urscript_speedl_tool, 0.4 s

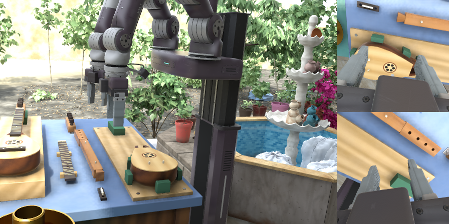R -250 266 1253, 0 100 0, -92 0 40, 50. L -138 246 943, 0 100 0, -36 0 93, 80. Base. Camera 445, 2 22 97, 100 -8 0

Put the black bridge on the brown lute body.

speedl(in_tool([0.106, -0.023, 0.085, -0.01, 0.01, -0.72]), a=5) # right
rq_move(120) # right
speedl(in_tool([0.075, -0.126, 0.170, 0.00, -0.01, 0.04]), a=5) # left
rq_move(38) # left
set_base([0.000, 0.000, 0.000])
